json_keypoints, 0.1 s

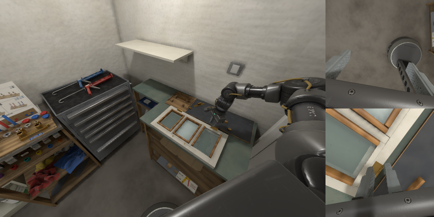R 466 -541 73, 6 -1 -100, 97 -22 6, 22. L 374 510 357, 0 0 -100, 0 -100 0, 110. Base. Head -21 43. Camera 128 -30 681, 68 -26 -68, -36 -93 0
{"right": {"points": [458.6, -539.9, 193.1, 445.8, -536.4, 72.1, 486.5, -545.7, 74.7]}, "left": {"points": [373.9, 509.9, 477.2, 373.9, 444.8, 357.3, 373.9, 574.8, 357.1]}, "base": [0.0, 0.0, 0.000], "head": [-0.365, 0.750]}

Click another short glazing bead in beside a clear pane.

{"right": {"points": [475.6, -586.0, 196.2, 461.6, -577.4, 75.5, 497.8, -598.2, 77.0]}, "left": {"points": [373.6, 509.8, 477.4, 373.5, 444.7, 357.5, 373.5, 574.7, 357.4]}, "base": [-0.1, 0.0, 0.000]}
